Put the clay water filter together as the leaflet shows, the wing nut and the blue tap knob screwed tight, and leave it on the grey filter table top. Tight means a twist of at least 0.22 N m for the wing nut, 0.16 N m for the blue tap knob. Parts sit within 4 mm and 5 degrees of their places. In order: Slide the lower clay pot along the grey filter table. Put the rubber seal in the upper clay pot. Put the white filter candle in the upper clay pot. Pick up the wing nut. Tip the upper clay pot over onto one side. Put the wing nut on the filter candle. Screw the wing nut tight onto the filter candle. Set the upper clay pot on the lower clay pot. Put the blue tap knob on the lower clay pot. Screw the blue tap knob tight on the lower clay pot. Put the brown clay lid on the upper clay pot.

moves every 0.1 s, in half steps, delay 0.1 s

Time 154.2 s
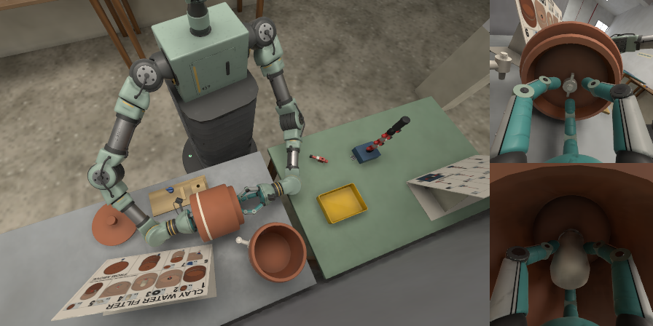C568 R477729288593500537525427436045t500470646i522517646m469514646e385691314 L502729298407500463483413546038t500527647i524486647m478485647e557714388

R502502499424500471500t501525489i470480480m533482483 L494498499594500538500
R502502499452500481500t501525489i472478480m535485483 L481498495557500524500
Rt501525489i474475480m537489483 L475498491
L478496494
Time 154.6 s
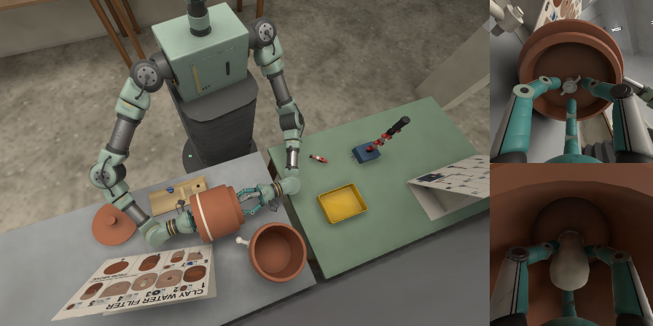C568 R477729289593500537513406468045t500471646i518520645m466510646e385693315 L500729297407499463501400499038t500527647i524486647m477487647e557714388

Rt501524489i475474480m538490483 L488498497
L494496499500500500500
Ri475472480m538491483 L498498501
hold
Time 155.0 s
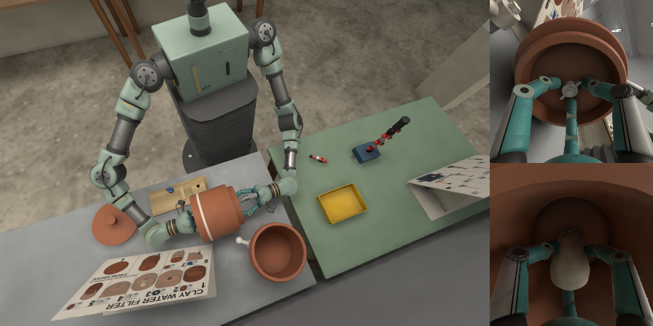C568 R477729288593500537512406469045t500471645i519519645m467511646e385693315 L498729296407499463502400497038t500527647i524486647m476487647e556714387

Ri476472481m539492483 Lt500499500i499501500m501500500
Lt500495500i495503500m505502500
Ri477472481m539492483
Lt500500499i495503500m505502500
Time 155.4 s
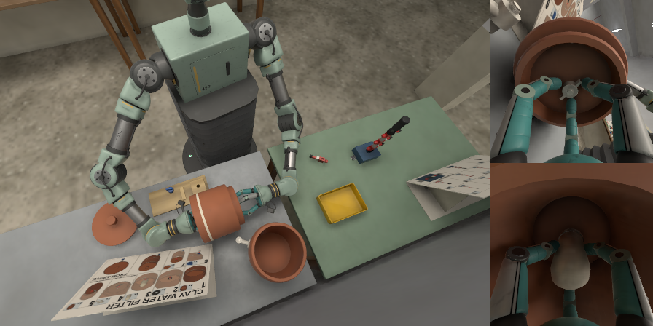C568 R477730288593500537512406469045t500471645i522518646m469513646e386694315 L498729296407499463502400497035t500526647i522488647m478488647e556714387

R501498502 Lt500501499i495503500m505503500
Li495503500m504503500
Ri468478480m531485483 Li495502500m504503500
Li498501499m502501499
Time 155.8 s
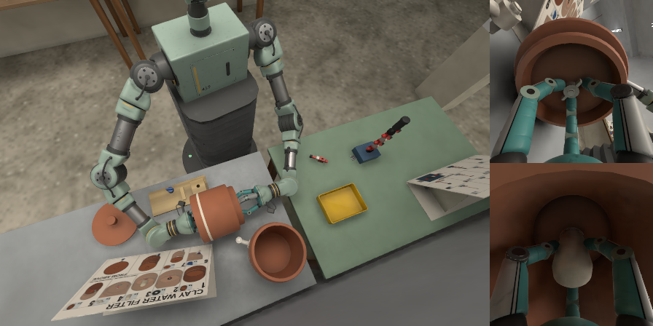C568 R477730288593500537512405470045t500471645i529513646m475518646e386694315 L498729296407499463502400497029t500527647i517491647m482490647e556714387

Lt500488495i486508492m514508492
Lt500478490i475514483m525514483
Lt500473487i469518476m531518477
Ri467480480m530484483 Lt500480489m529516478
R500498503498500501500
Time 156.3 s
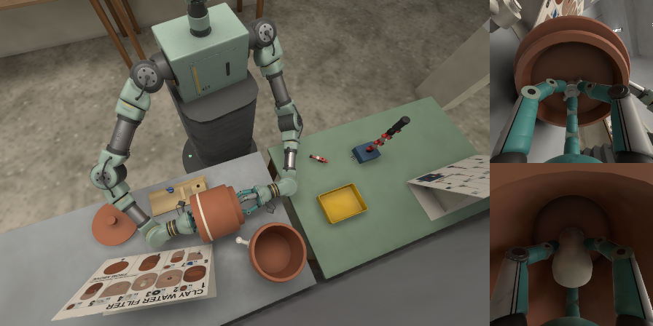C568 R477730288593500537512405470045t500471645i528514646m475518645e386694315 L498730296407500463501400497019t500519644i515491645m486493645e556714387

R498498504519500508500 L501494502497500500500t500482490
R498498504550500522500 L502494503496500498500i471518478
R498498504580500534500 L502494503493500498500
R499496506598500540500i465482480m529482483 L501492504490500497500
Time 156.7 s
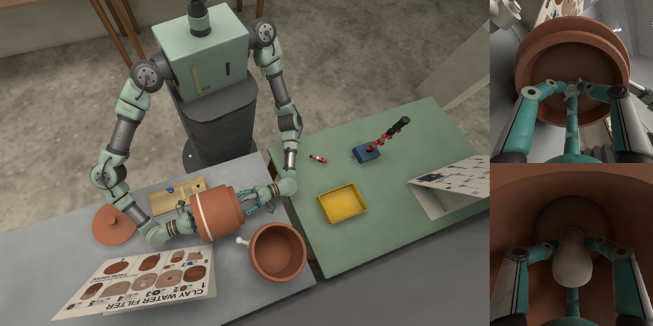C568 R477730288593500537515409461045t500471645i529513646m476518645e386693315 L498730296407500463501400498018t500518643i514491645m485493645e555714387

R499496506583500534500t501524490m527480484 L501492504t500485492i474518481m527513481
R499494506552500520500t501524489i463485480m525479484 Lt500482491i472519478m530514479
hold
Li472520478
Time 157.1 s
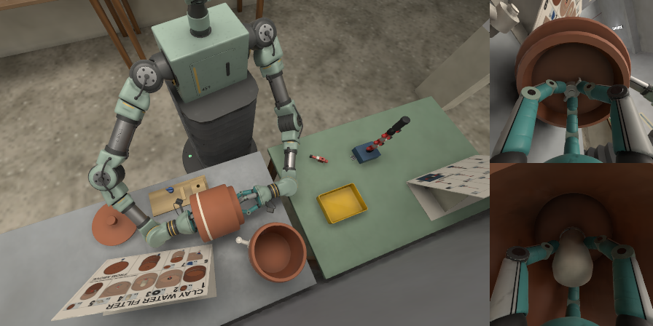C568 R477730288593500537530440426045t500471645i530512646m477519645e386691313 L498730296407500463500400502018t500518643i514490645m485493645e555714387

Rt501524490i463485480m526478484 Lt500483491m530514478
hold
L501492504490500497500
R498496504501500502500t501524489i462485479m526478483 L501492504459500484500
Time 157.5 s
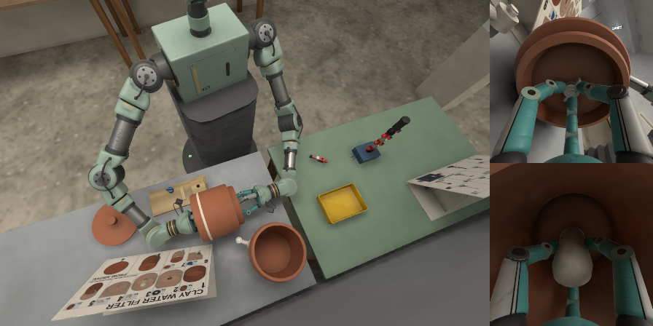C568 R477730288593500537530442424045t500471646i529513646m476518645e386691313 L498730296407500463500400502018t500518643i514490645m485493645e555714387

Rt501524489i462485479 L501492504425500470500
Rt501524489m526478483 L501492504401500461500
Rt501524489i462485479m526478483 L501492504398500461500i473522478
R500496503t501524489 L501494504428500473500
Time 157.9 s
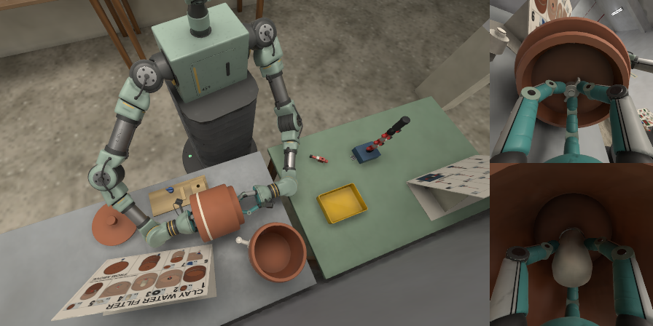C568 R477730288593500537530442424045t500470646i529514646m476518645e386691313 L498730296407500463487407534018t500518643i512489645m484494645e555714387

Rt501524489m526477483 L501494504460500485500i479526479m534509478
Rt501524489 Li481527480m537506478
Rt501524489i461486479 Lm537504478
Rt501525489m526477483
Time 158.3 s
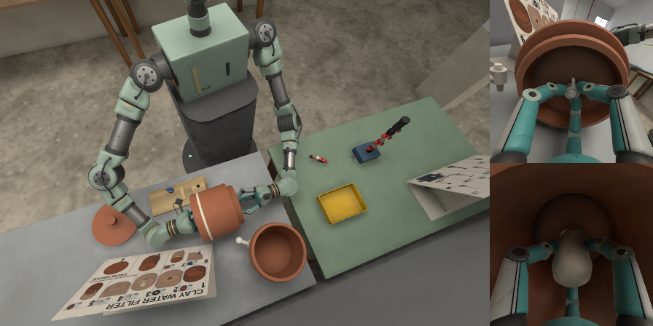C568 R477730288593500537530442424045t500470646i528514646m475517646e386691313 L498729296407499464476425561019t500518643i510488645m481498645e554715387

Rt501525489 Lt499484491i479524480
Rt502525489 Lt500492496i488511492m519504491
Rt502525489 Lt500501500i499500500m500500501
Rt502525489i461486479m526477483 Lt500502500i501499500m499499500
Rt502524490 Lt500503500i502500500m498498500
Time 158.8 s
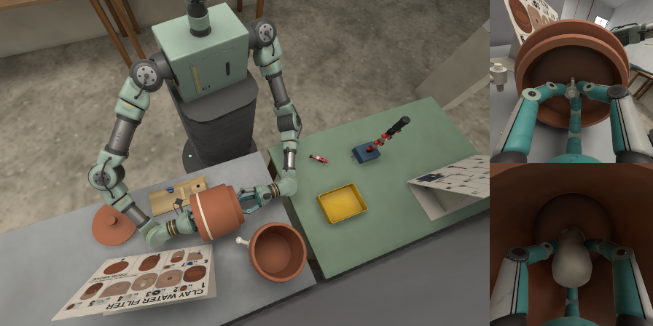C568 R477730288593500537530442424045t500470646i527515646m474516646e386691313 L498729296407499463476425561020t500518644i511487645m480499645e554715387

Rt502524490 Lt500504500i503500499m497497499
Rt502524490i464484479 Lt500502500
Rt501524490 Lt500499500i502500499
Rt501525490 Li501500500m498497501
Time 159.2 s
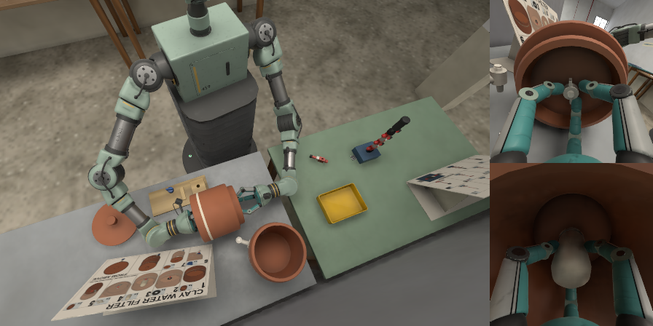C568 R477729288593500537530442424045t500470646i525516646m472515646e386691313 L498729296407499464477425562027t500522644i514486645m477497644e554715387

Rt501525489m529480483
Rt501525489i465483479 L502500503
Rt501525489m530480483 L505500503m499497501
Rt501525489 L509498505
